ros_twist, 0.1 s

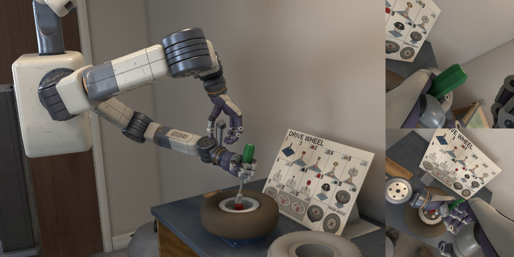R 507 -96 1192, -34 -5 -94, 93 14 -34, 40, tips 15 19 124, 21 74 125, 4 74 126, -12 74 122, -28 76 109. L 572 -158 1091, -22 -97 -3, -94 20 28, 14, tips 15 -7 124, 20 -37 70, 5 -36 69, -10 -34 61, -21 -40 52. Base. Camera 86 -1429 1562, 24 94 -24, 96 -26 -6

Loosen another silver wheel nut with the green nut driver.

right_twist: {linear: {x: 0.005, y: -0.018, z: 0.000}, angular: {x: 0.00, y: 0.00, z: -2.04}}
right_gripper: {position: 0.040}
right_thumb: {thumb_x: 0.000, thumb_y: 0.000, thumb_z: 0.000}
right_index: {index_x: 0.000, index_y: 0.000, index_z: 0.000}
right_middle: {middle_x: 0.000, middle_y: 0.000, middle_z: 0.000}
right_ring: {ring_x: 0.000, ring_y: 0.000, ring_z: 0.000}
right_little: {little_x: 0.000, little_y: 0.000, little_z: 0.000}
left_twist: {linear: {x: 0.030, y: -0.041, z: -0.002}, angular: {x: 0.03, y: 0.31, z: -0.35}}
left_gripper: {position: 0.017}
left_thumb: {thumb_x: 0.000, thumb_y: 0.000, thumb_z: 0.000}
left_index: {index_x: 0.000, index_y: 0.000, index_z: 0.000}
left_middle: {middle_x: 0.000, middle_y: 0.000, middle_z: 0.000}
left_ring: {ring_x: 0.000, ring_y: 0.000, ring_z: 0.000}
left_little: {little_x: 0.000, little_y: 0.000, little_z: 0.000}
cmd_vel: {linear: {x: 0.000, y: 0.000}, angular: {z: 0.00}}
